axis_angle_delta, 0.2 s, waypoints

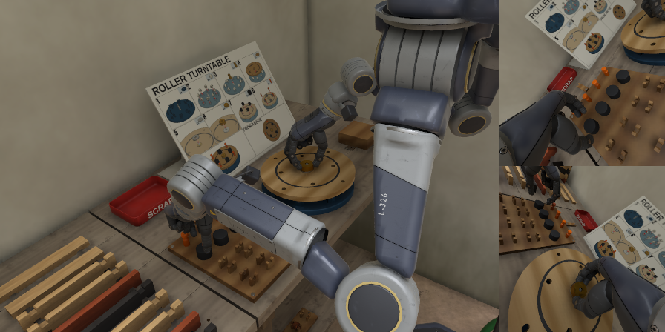R 403 18 871, -1 1 -100, 81 59 0, 24, tips 14 28 124, 24 66 125, 7 68 125, -10 42 56, -22 42 51. L 424 350 859, 0 0 -100, -92 38 0, 42, tips 15 -19 125, 24 -75 125, 7 -76 125, -10 -40 66, -21 -39 60. Base. Camera -106 714 1413, 61 -59 -53, -74 -67 -9

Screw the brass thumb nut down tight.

right position: 0.1 0.0 0.0; rotation: -0.02 -0.01 -1.00 27.5; gripper: 0.9; thumb: 0.3 2.5 -0.9; index: -0.2 -1.1 -0.4; middle: -0.1 -1.3 -0.5; ring: 0.0 0.0 0.0; little: 0.0 0.0 0.0
left position: 0.0 0.0 0.0; gripper: 4.2; thumb: 0.0 0.0 0.0; index: 0.0 0.0 0.0; middle: 0.0 0.0 0.0; ring: 0.0 0.0 -0.1; little: 0.0 -0.1 0.0
base: 0.0 0.0 0.0
